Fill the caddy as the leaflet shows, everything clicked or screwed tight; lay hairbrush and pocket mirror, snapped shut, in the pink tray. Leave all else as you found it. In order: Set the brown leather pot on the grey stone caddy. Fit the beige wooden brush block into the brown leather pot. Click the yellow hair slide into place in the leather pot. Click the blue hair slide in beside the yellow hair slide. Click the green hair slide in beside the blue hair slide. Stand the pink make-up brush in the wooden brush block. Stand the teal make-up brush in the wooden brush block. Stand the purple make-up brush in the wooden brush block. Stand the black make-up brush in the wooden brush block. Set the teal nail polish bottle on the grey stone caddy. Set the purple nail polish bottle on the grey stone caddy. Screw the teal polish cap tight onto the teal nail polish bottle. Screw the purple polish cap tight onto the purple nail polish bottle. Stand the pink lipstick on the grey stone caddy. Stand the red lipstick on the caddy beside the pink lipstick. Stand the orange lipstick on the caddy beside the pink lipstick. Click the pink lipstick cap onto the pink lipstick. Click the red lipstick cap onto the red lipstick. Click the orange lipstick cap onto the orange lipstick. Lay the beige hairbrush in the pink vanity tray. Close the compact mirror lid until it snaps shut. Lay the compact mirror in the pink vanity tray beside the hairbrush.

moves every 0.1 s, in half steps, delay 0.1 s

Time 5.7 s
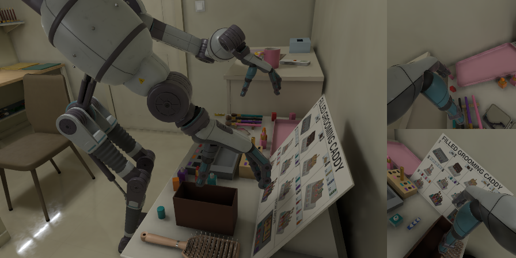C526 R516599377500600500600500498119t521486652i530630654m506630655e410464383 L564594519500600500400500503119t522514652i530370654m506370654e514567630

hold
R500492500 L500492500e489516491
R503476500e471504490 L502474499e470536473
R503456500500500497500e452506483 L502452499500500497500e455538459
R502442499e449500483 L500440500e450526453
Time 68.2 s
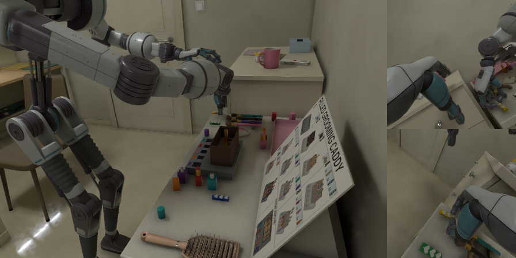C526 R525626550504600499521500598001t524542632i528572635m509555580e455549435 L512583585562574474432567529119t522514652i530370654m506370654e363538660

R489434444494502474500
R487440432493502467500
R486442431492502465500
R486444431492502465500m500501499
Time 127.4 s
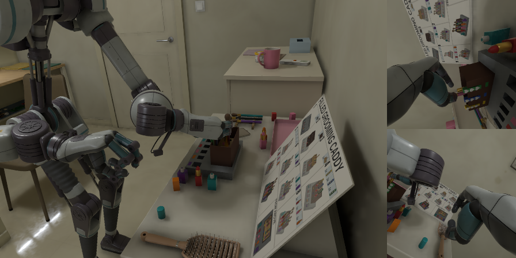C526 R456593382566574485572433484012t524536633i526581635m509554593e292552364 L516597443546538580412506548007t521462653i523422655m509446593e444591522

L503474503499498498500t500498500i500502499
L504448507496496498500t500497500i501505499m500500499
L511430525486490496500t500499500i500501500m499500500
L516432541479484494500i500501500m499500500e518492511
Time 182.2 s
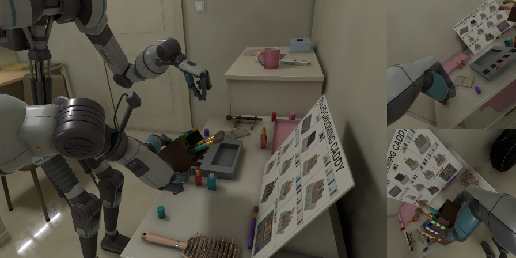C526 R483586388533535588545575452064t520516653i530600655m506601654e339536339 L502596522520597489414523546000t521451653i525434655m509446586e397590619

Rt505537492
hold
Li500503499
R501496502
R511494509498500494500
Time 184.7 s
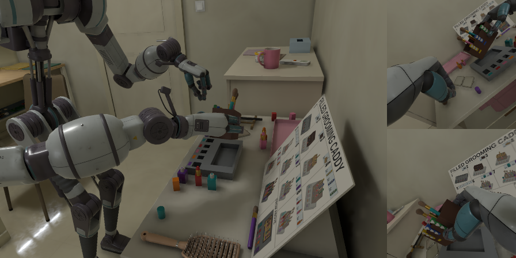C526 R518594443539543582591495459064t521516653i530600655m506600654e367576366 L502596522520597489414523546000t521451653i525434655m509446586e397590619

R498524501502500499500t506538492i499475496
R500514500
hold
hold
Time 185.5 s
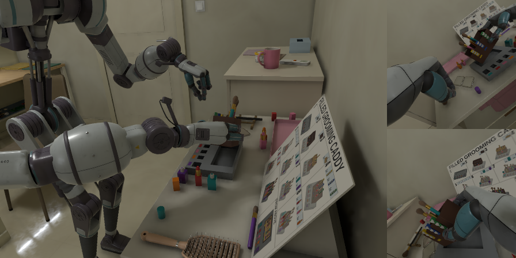C526 R518599444539542582591495459064t522516653i529600655m506600654e367577367 L502596522520597489414523546000t521451653i525434655m509446586e397590619

hold
hold
R500496500
hold
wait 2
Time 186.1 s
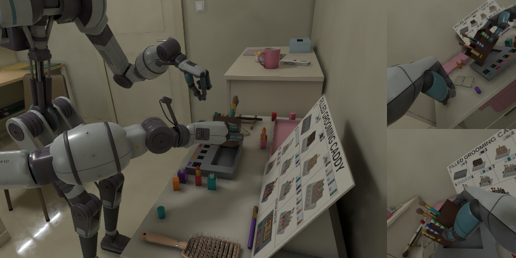C526 R518599444539542582591495459064t522516653i529600655m506600654e367577367 L502596522520597489414523546000t521451653i525434655m509446586e397590619

R500500503500498497500
R501502504499496493500
R500506503
R500508500
R499512498
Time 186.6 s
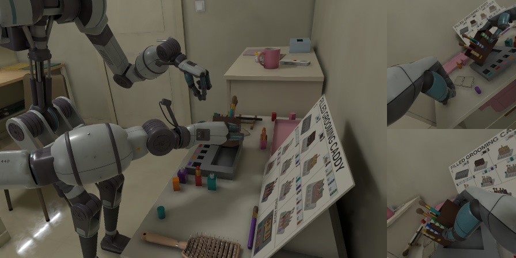C526 R518599444539542582592492461064t522516653i529600655m506600654e367576366 L502596522520597489414523546000t521451653i525434655m509446586e397590619

R500514500
R498516501
R498516501t504538492
R499516498
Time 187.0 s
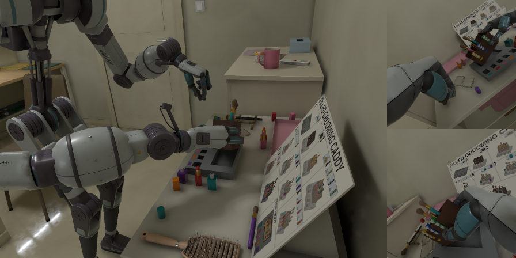C526 R518603444539542582592492461064t522516653i529600655m506600654e368577366 L502596522520597489414523546000t521451653i525434655m509446586e397590619

R499518498
R499516496
R496514493
R497512490
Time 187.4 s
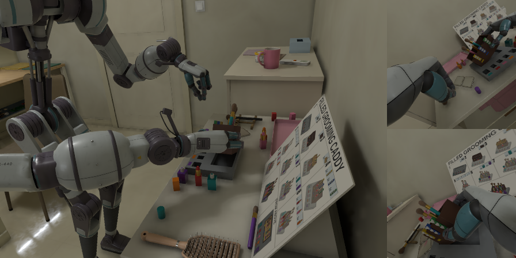C526 R518607444539542582592492461064t522516653i529600655m506600654e368577366 L502596522520597489414523546000t521451653i525434655m509446586e397590619

R497514490
R497516490
R496518493
R498516494
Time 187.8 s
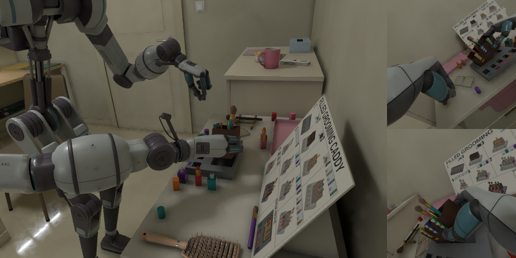C526 R517609442539541583592492461064t523516653i529600655m506600655e368575365 L502596522520597489414523546000t521451653i525434655m509446586e397590619

R497512497t502538492
R499510498
R500506500
Rt500538492
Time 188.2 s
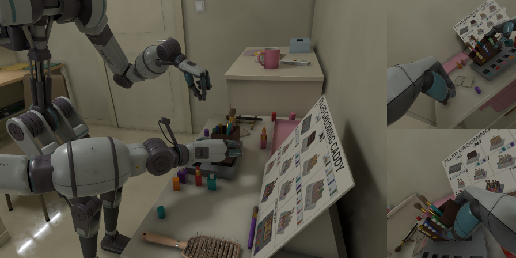C526 R517612441539541583592492461064t524516653i529600655m506600655e368574364 L502596522520597489414523546000t521451653i525434655m509446586e397590619

hold
hold
R501504502
R503508503
R501510502
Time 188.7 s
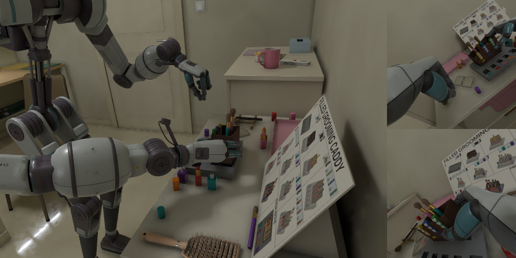C526 R517612441539541583592492461064t523516653i529600655m506600655e368573363 L502596522520597489414523546000t521451653i525434655m509446586e397590619

R503508500
R502508499 Li501502500
R500506500t499537492i501475496
R500506500
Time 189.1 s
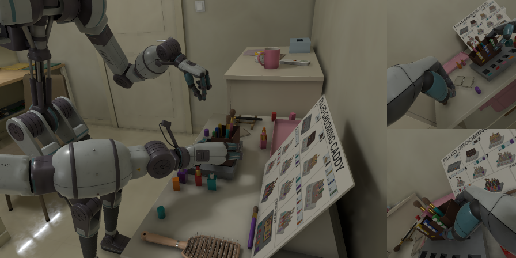C526 R517614441539540583592492461064t523516653i528600655m506600655e369573363 L502596522520597489414523546000t521451653i525434655m509446586e397590619

R500508500 Li500503499
R500510497
R500512497
R500514497
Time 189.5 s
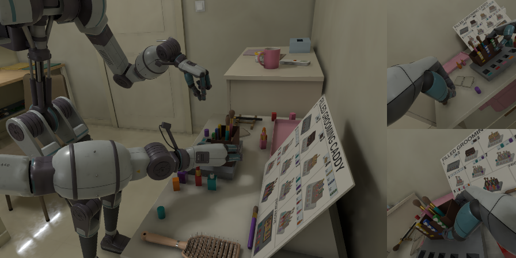C526 R517615440539540583592493461064t523516653i529600655m506600655e369572363 L502596522520597489414523546000t521451653i525435655m509446586e397590619

R500514497
R500510497
R499508498
Rt498537492
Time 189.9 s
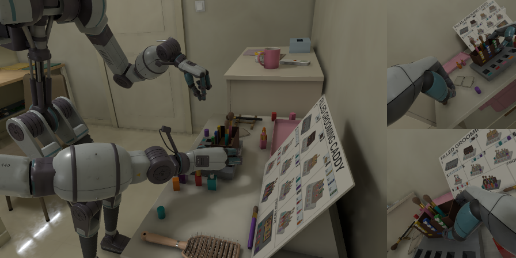C526 R516618439539540583592493461064t523516653i529600655m506600655e370571362 L502596522520597489414523546000t521451653i525435655m509446586e397590619

hold
hold
Rt498519498i500487499m500494499
R501500502t501500500i500499500m500499500
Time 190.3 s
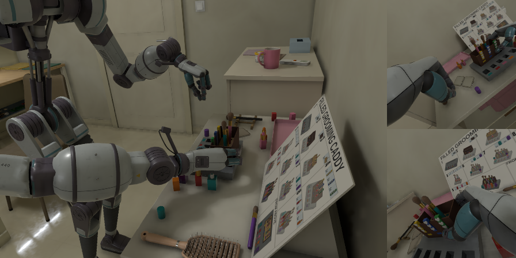C526 R516618439539540583592493461064t523516653i529600655m506601655e370571362 L502596522520597489414523546000t521451653i525435655m509446586e397590619

Rt500499500i500501500m500501500
R500500500497498500500
Rt499500500i500501500m500501500
Rm500501500
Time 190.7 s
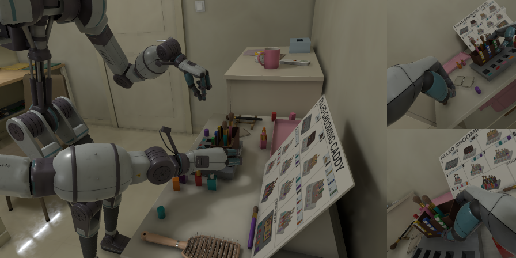C526 R516618439538541583592492462068t523513653i529602655m506602655e370570361 L502596522520597489414523546000t521451653i525435655m509446586e397590619

Rt500496500i500504500m500505500
Rt499492500i500509500m500507500 Lt500498499
Rt499490500i500510500m500509500
Rt499491500i500510500m500510499
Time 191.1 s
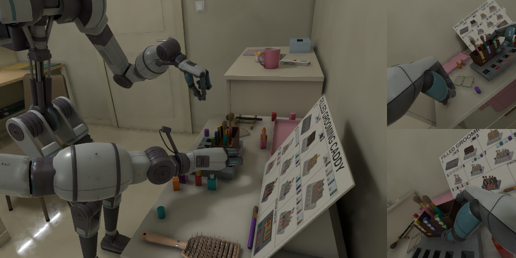C526 R516618439538542583592492462077t523509653i529607655m506607655e370571361 L502596522520597489414523546000t521452653i525435655m509446586e397590619

Rm500507499
Ri500502500m500503500
Ri500499500
Rm500499500
hold
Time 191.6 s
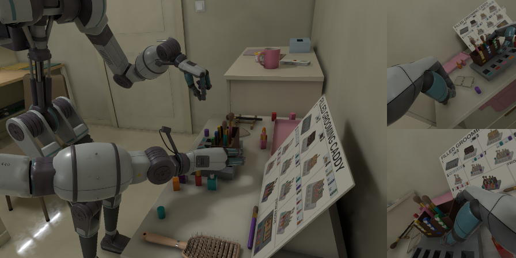C526 R516618439538542583592492462095t522500653i529616655m506616655e370571361 L502596522520597489414523546000t521452653i525435655m509446586e397590619

R500498500
R495490491
R490478479
R484464466
R481458459
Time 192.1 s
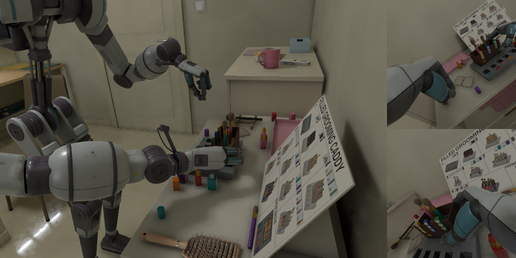C526 R515615437538542583592492462095t522500653i529615655m506615655e369569360 L502596522520597489414523546000t521452653i525435655m509446586e397590619

R480452454
R480448454
R481450459500500500500
R482456463
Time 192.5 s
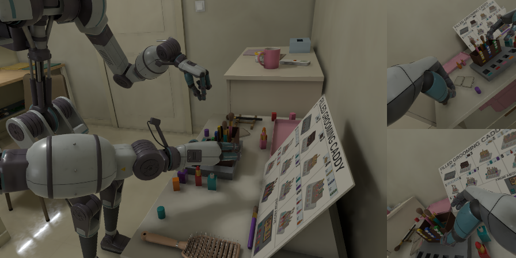C526 R511605427538542582592492461095t522500653i529615655m506615655e365559351 L502596522520597489414523546000t521452653i525435655m509446586e397590619

R484464469
R489470475
R493480485
R496492493
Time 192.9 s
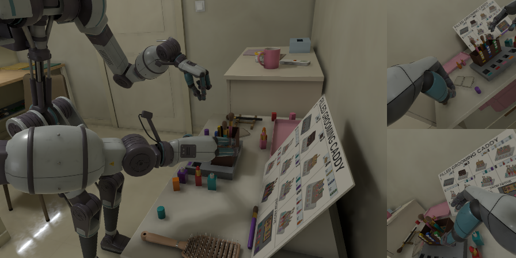C526 R508598421538542582592492461095t522500653i529615655m506615655e362550345 L502596522520597489414523546000t521452653i525435655m509446586e397590619

hold
hold
hold
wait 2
R505496490494500502500t500503500i500497500m500497500
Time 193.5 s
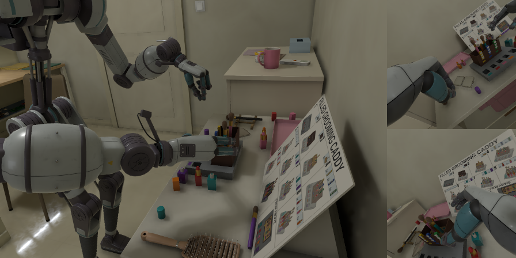C526 R508597421538542582592492461095t522500653i529615655m506615655e362547344 L502596522520597489414523546000t521452653i525435655m509446586e397590619

R509490479485502504500t500506500i500494500m500493500
R512484471478502505500t500509500i500491500m500490500
R514486467474502506500t500510500i500490500m500489500
R519484460472502508500t500511500i500490500m500490500 Lt501497499
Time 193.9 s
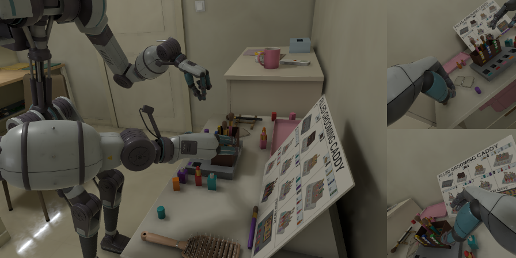C526 R509596417538550578592491461082t522506653i529609655m506608655e361548344 L502596522520597489414523546000t521452653i525435655m509446586e397590619

R518488459471502509500t499510500i500490500m500490500
R519492458470502507500t499509500i500489500m500490500
R519496458468502509500t500509500i500489500m500489500
R521502456468502509500t500509500i500489500m500489500e523482493
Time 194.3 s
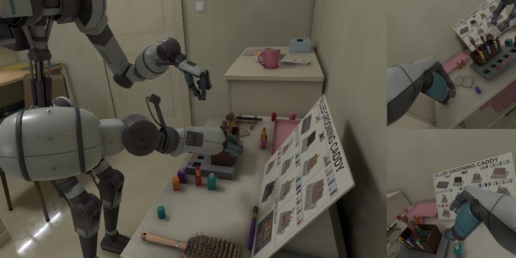C526 R513594408536566566592488462056t521519654i529596655m506595655e363546343 L502596522520597489414523546000t521452652i525435655m509446586e397590619

R521504456468502509500t500510500i500490500m500489500
R519514458468502509500t500510500i500490500m500489500
R520516459468502509500t500511500i501492500m500494500
R520526459468502509500t500511500i501494500m500494500
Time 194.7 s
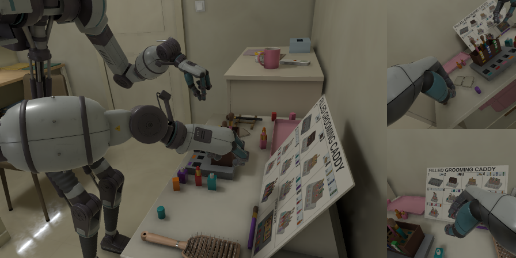C526 R517596399532581549592486464030t521530654i529582655m506580655e367543342 L502596522520597490414523546000t521452652i525435655m509446586e397590619

R520530459468502509500t500503499i500497499m500498499
R519538460468502509500t501513496i499489497m500493498
R519540460468504509500t500502500i500498500m500499500
R519542463470502507500t500507498i500497499m500498499
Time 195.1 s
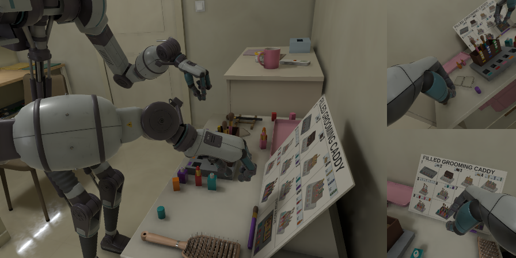C526 R521603389527592529593484466012t522541652i530573654m506574654e373544344 L502596522520597490414523546000t521452652i525435655m509446586e397590619

R517544465472502508500t502516495i500491497m500495498
R515544469477502507500t500497501i500502501m500501501e527510514
R514542473478502505500t500501500i500499500m500499500e524510513
R513536476478502505500t499491503i500506502m500504502e522512513
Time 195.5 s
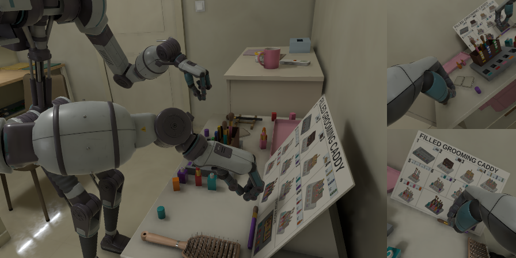C526 R524613380522597509593482468002t522548651i530570653m506572654e380547347 L502596522520597490414523546000t521452652i525435655m509446586e397590619

R512536480481502506500e522514513
R510528481484502503500m500502501
R508522485488500502500
R502516490491500502500
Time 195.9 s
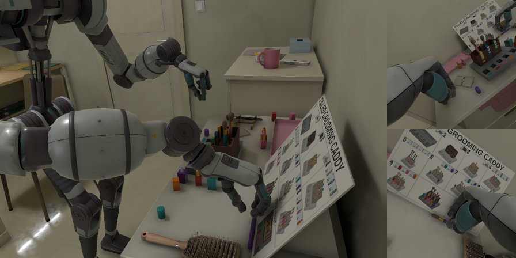C526 R527619376519598498593481469011t521543653i530574655m506574655e383549349 L502596522520597489414523546000t521452652i525435655m509446586e397590619

hold
hold
R500500500
hold
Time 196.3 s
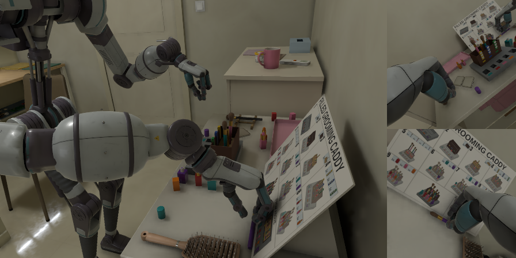C526 R527621374518598494594481470011t521542653i530574655m506574655e384549350 L502596522520597489414523546000t521452652i525435655m509446586e397590619

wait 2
R504512499
R507522499
R504526502
R500520503m500501500
R497516500
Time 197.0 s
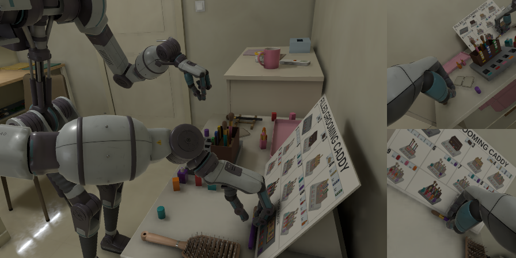C526 R528625374518598494594481470011t521542653i530574655m506573654e385551351 L502596522520597489414523546000t521452652i525435655m509446586e397590619

R494514500m500502500
R497512500
R497510500m500502501
R496510501
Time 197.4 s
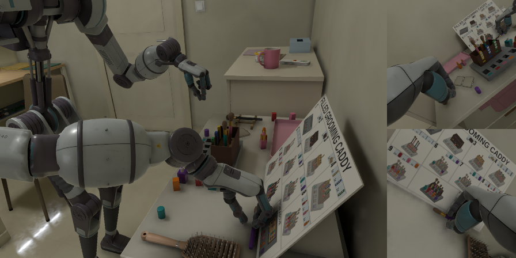C526 R527626375519598494593480470011t521542653i530574655m506574654e385552352 L502596522520597489414523546000t521452652i525435655m509446586e397590619

R493510504m500502502
R490510506
R486510509
R486510509
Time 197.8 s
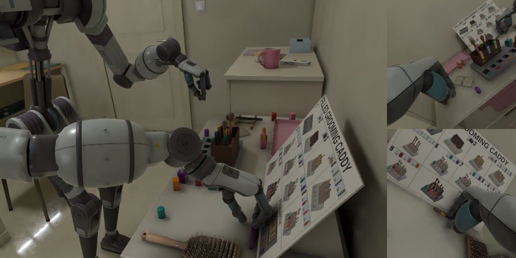C526 R526626375519598494593480470012t521542653i530574655m506576655e384553352 L502596522520597489414523546000t521452652i525435655m509446586e397590619

R489510509m500500501
R491510508
R492510509i500496499
R494510508m500499499
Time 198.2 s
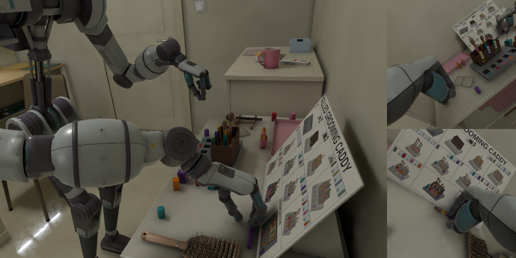C526 R524626376519598494593480470014t521542653i529578656m506575655e382553351 L502596522520597489414523546000t521452652i525435655m509446586e397590619

Ri501494498 Lt500498499
hold
hold
Ri500495499
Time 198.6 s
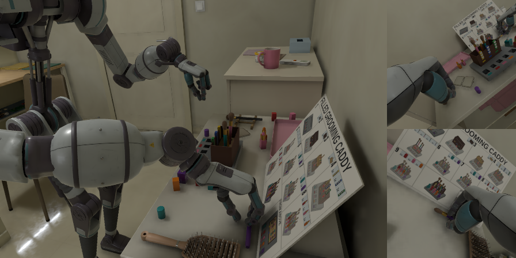C526 R523627377519598494593480470012t521542653i530576655m506573654e381553351 L502596522520597489414523546000t521452652i525435655m509446586e397590619

Rm500502501
hold
R499502498501494504500m500503502
R500494494502486509500
R509492492i499495499e515468487
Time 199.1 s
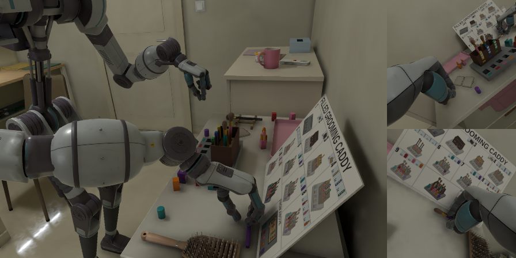C526 R523627377518598494594481471011t521542653i530575655m506573654e382553351 L502596522520597489414523546000t521452652i525435655m509446586e397590619

R518494490501494504500m499503501e520480496
R519502492i500501500m499500500 Lt500497500
R515508496i500503501m500499499
R507512499i500503501
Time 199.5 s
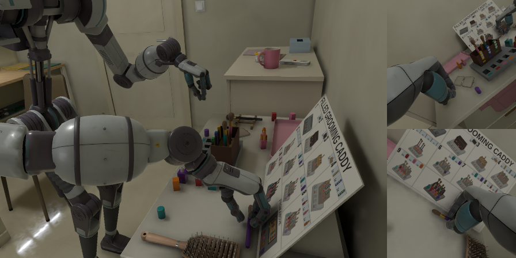C526 R526626375515599496596484476011t521542653i529571654m505576655e385549350 L502596522520597489414523546000t521452652i525435655m509446586e397590619

R503512500
R496512508i500501500
R490508519
R482504528
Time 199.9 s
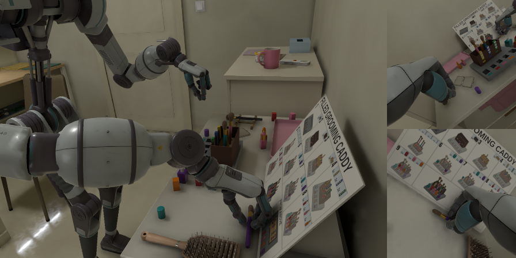C526 R526628375515599496596484476011t521542653i530574655m506574654e386550351 L502596522520597489414523546000t521452653i525435655m509446586e397590619

R475504532
R469504529t501498501
R464504523t501497501
R463504518
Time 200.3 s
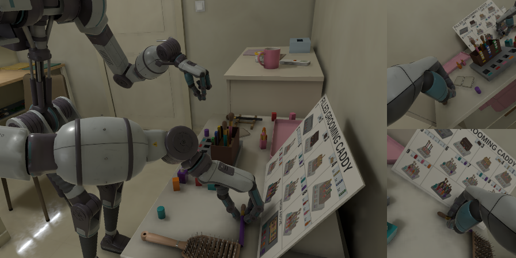C526 R521628382515599496596484476010t521544653i530574655m506574654e381552350 L502596522520597489414523546000t521452653i525435655m509446586e397590619

R463504515t500496501
R468504514t500495501e477494491
R472502513
R484490509
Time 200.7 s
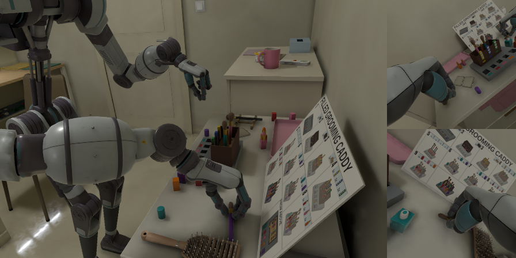C526 R515628385515599496596484476010t522544653i530574655m506575654e377551349 L502596522520597489414523546000t521452653i525435655m509446586e397590619

R493472504t500496501
R500450500t500499500
R502440499t500502499
R502442499
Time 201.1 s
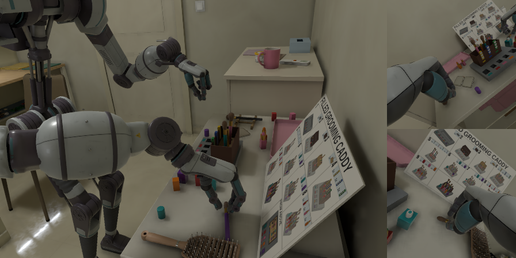C526 R513622386515599496596484476015t522539654i530574655m506575654e376549347 L502596522520597489414523546000t521452653i525435655m509446586e397590619

R500450500e501474486
R500468500
R500486500
hold
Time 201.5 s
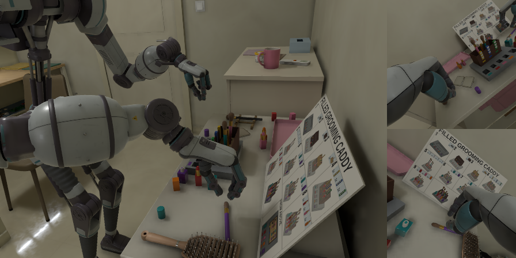C526 R513612386515599496596484476012t522541653i530574655m506575654e376544345 L502596522520597489414523546000t521452653i525435655m509446586e397590619

hold
hold
Rt499497501i500505501m500498499
Rt499484503i499520503m501488488
Rt499465503i495538502m502478466
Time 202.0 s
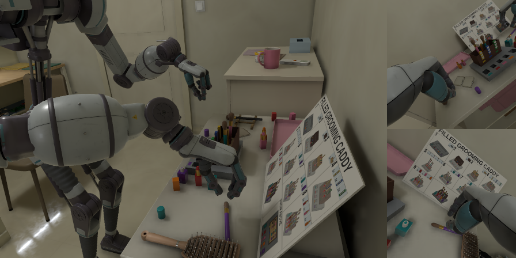C526 R513612386515599496596484476013t522541653i530575655m506574654e376544345 L502596522520597489414523546000t521452653i525435655m509446586e397590619

Rt501457500i494544498m502485452
Rt501463496i494533495m502495458
Rt500478495m501500478
Rt500490497
